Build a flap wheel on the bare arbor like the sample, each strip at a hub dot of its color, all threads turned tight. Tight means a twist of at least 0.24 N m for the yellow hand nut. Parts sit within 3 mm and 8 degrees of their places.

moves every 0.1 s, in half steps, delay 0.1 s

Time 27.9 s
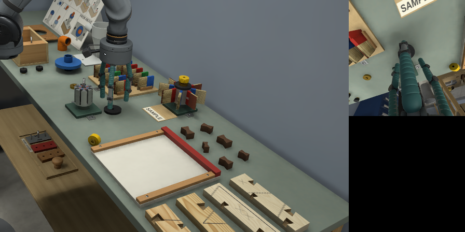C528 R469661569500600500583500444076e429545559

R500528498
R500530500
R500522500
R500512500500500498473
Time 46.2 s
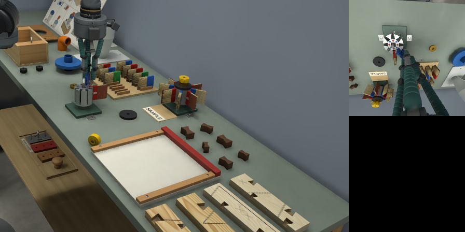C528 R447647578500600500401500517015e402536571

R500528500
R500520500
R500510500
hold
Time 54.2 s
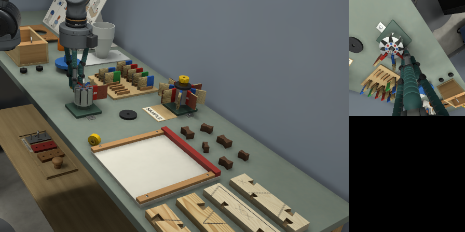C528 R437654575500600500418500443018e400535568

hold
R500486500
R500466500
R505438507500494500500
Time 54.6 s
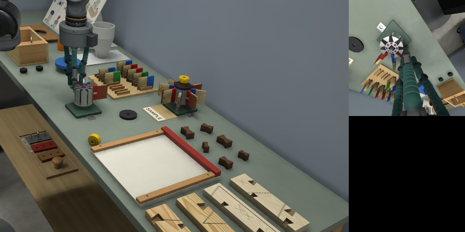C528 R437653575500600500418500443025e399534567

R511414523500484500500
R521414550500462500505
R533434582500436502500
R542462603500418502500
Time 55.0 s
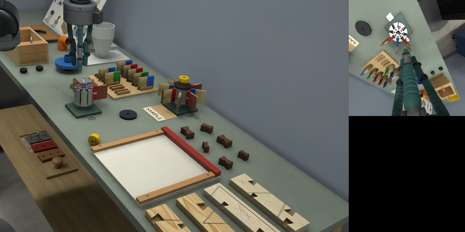C528 R440635582501600500431501427026e390533566

R547484615500410500500
R547500615500408500500
R545512615500406500500
R542538603502406500500
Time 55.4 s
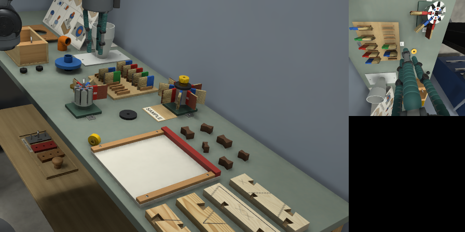C528 R450632605500600499490499401030e401536576

R533570582502408500500
R523580553504422499500
R512568527504442499500
R503544508504466499500
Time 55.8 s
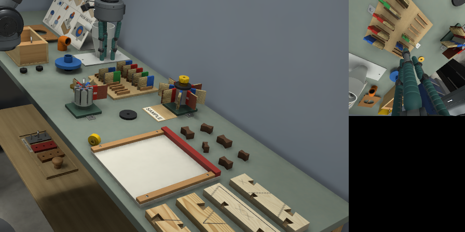C528 R455644620499600499544499410030e414543588

R500520502502484498500
R500506500
hold
hold
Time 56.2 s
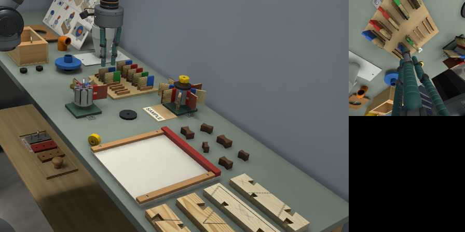C528 R456649621500600500558500419030e416545589

R502510500
R502522498500502502500
R500536498
R500542498
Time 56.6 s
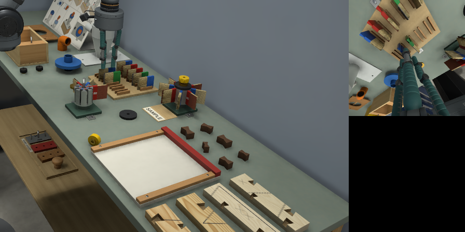C528 R456653621499600500557500418030e417546590

R500536500
R500524502502500498479
R500512500
R500504500500500500500
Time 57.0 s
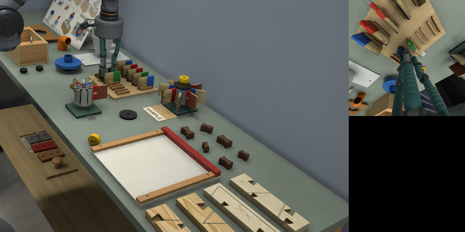C528 R456659621500600500557500418029e420548592

hold
hold
hold
R500484500
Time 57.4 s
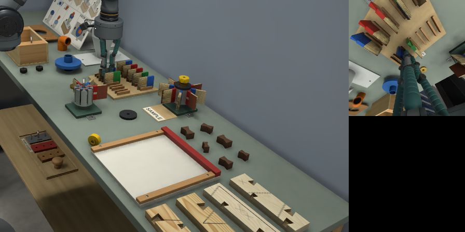C528 R456660621500600500557500418015e420549592

R500462500
R500430498
R494410489500502500504
R480418454500512500500
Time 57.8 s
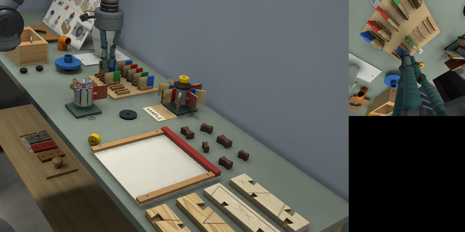C528 R456649621500600501557500418015e417546590

R462440414498526502500
R451468387498540502500
R446488380498550502500
R446498378498554502500
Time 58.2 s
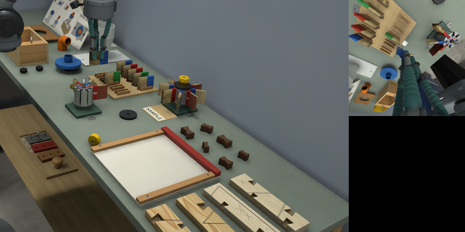C528 R448638602501600501538501408015e405537576

R446500378498554502500
R446502378498554502500
R449502386496552503500e440496443
R458502409496542503500e454500458
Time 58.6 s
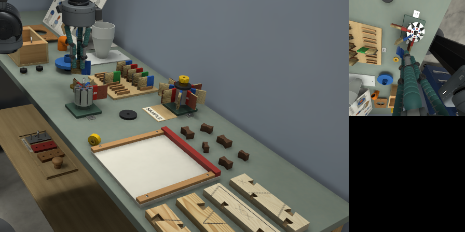C528 R437638577501600502500502400015e391533561

R469502435498528502500e469502476
R484502468498514502500
R494502489498506502500
hold
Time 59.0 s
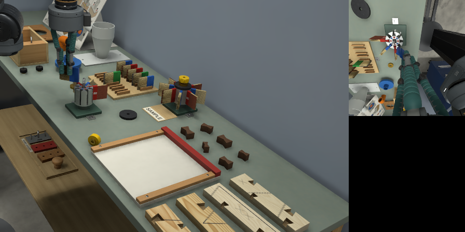C528 R432638565500600501482501402015e382533555

R500500500
hold
R500504500
R500508500
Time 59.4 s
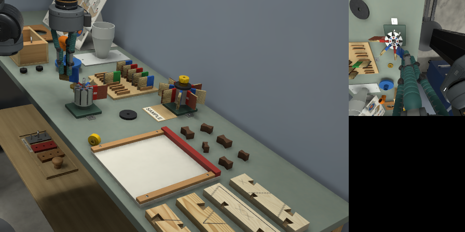C528 R432638565500600500482500402015e383533555

R500512500
R500516500
R500518500
R502520500
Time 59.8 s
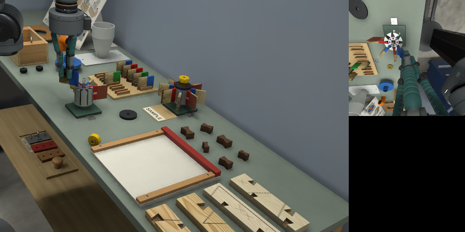C528 R432641565500600500482500402015e385533555

R502524500
R502528500e523500523
R502532500500498500500e522502544
R500536500e526504547
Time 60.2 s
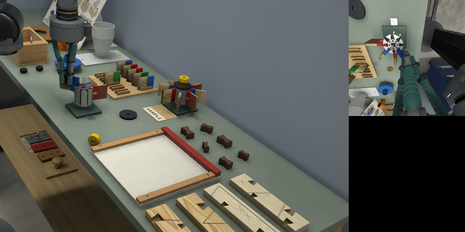C528 R432647565499600501482501402015e389533558

R500534500e525506537
R500526500e519504522
R500516500e511502511
hold
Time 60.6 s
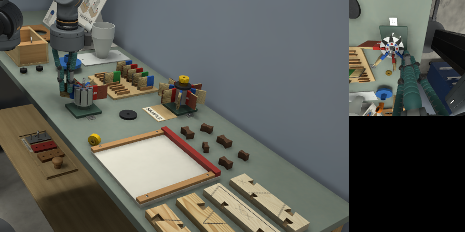C528 R432653565500600501483500402015e395534565

R498502500
hold
hold
R500500500500500500510
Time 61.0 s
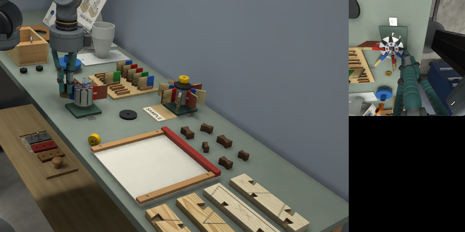C528 R432654565500600500483500402015e395534565

hold
hold
hold
R500492500
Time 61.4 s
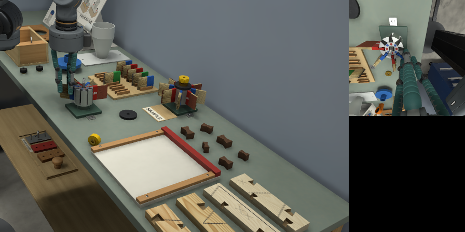C528 R432654565500600500483500402025e395534565

R500468500e471496510
R505438505500498500500e450494519
R515412518498496500500e446496519
R531404538498490500505
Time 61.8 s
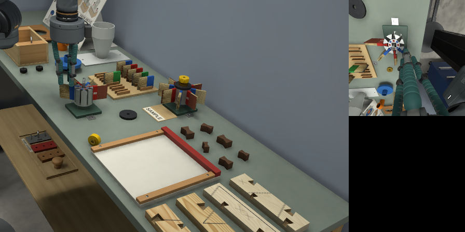C528 R433647565500600501483501401025e389533567

R553420566500482502500
R570444586500474502500
R580468598500468502500
R580482602500466500500
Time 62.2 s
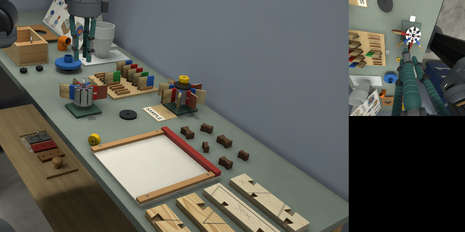C528 R445629581500600500498500400030e389533571

R580492604502466500500
R582498604502464498500
R584502604502464498500
R582508602502466498500
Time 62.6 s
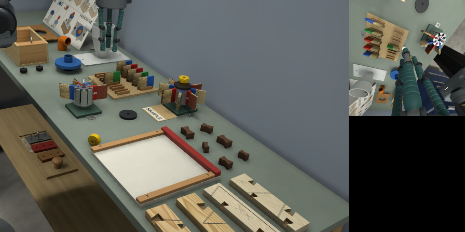C528 R462627602499600499524499403030e407539580

R580524600502466498500
R573548591504466497500
R558578571504468499500
R539592547502472498500
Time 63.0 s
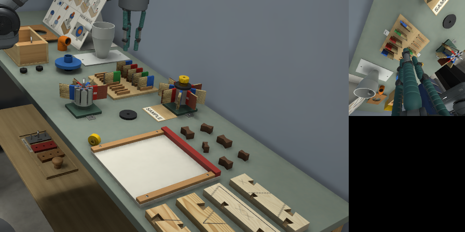C528 R477634622499600499547500411030e425553592

R522582525502480498500
R508556511504488497500
R502526502
R500506500502498498500
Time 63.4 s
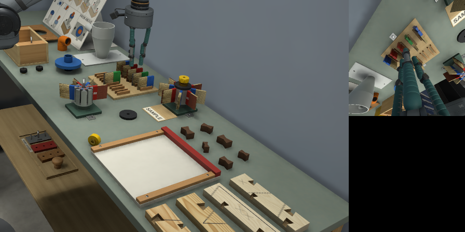C528 R481649627499600499557500418030e432563597

hold
hold
R500510502
R500522502
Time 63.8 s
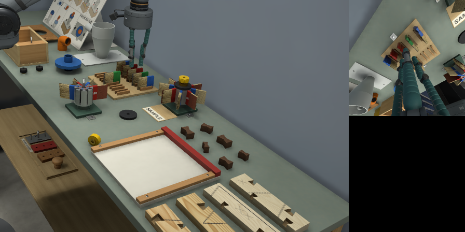C528 R481649627500600500558500418030e432562597

R498536500
R500544500
R500538500
R500524500500500500479
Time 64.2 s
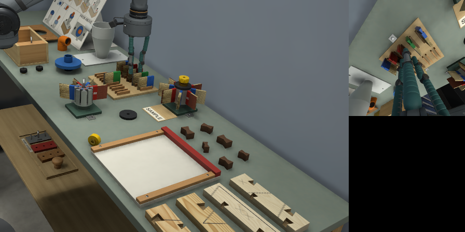C528 R480657627500600500558500418030e433564598

R500512500
hold
R500502500
R500500500
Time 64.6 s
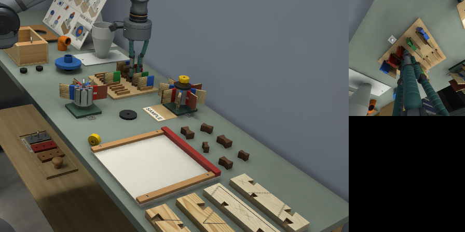C528 R481660627500600500558500418016e433566599

hold
hold
hold
hold
R500484500500500500504
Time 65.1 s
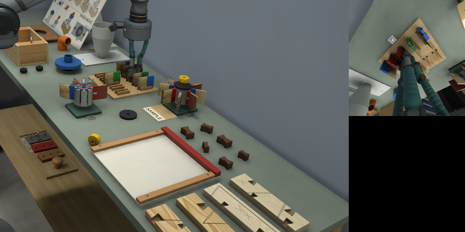C528 R481660627500600500558500418015e433565599

R500462500
R500430500
R497406494
R487392478
